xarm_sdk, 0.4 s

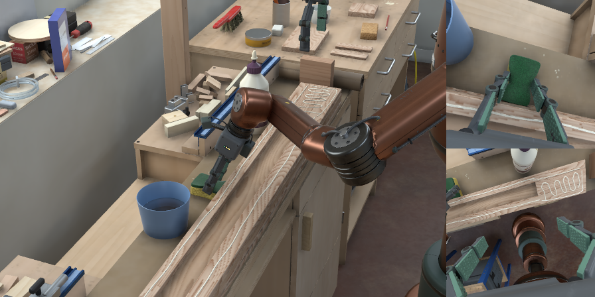R 510 -12 1258, 0 0 -100, 0 -100 0, 138. L 673 290 959, 39 -1 -92, 0 -100 0, 48. Camera 1 1770 2021, 34 -79 -51, -92 -39 -2
right.set_servo_cartesian([509.8, -12.2, 1257.8, 180.0, 0.1, 0.0])
right.set_gripper_position(850)
left.set_servo_cartesian([672.9, 290.2, 959.3, 179.7, -23.2, -0.1])
left.set_gripper_position(296)

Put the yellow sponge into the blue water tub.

right.set_servo_cartesian([510.0, -13.3, 1257.9, 180.0, 0.0, 0.0])
left.set_servo_cartesian([672.6, 268.8, 957.5, 179.7, -23.0, -0.2])
left.set_gripper_position(289)
